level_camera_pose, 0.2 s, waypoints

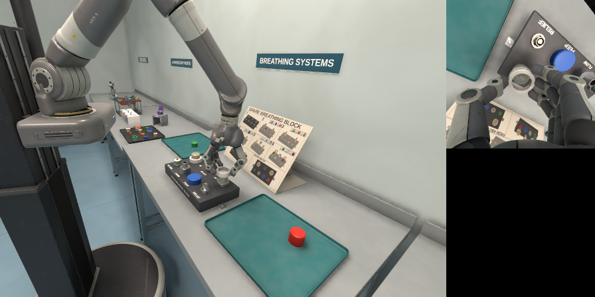R 19 370 684, -5 100 2, -91 -5 41, 50, tips 0 -36 175, 30 28 177, 0 38 178, -30 28 177. Base. Camera 487, 2 39 92, 100 -4 0
R505592421495600502409495541050t500500500i500500500m500500500r500500500 B500500500

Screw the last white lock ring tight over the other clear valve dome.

R505598421497600502409497541036t500508498m500488498r500501500
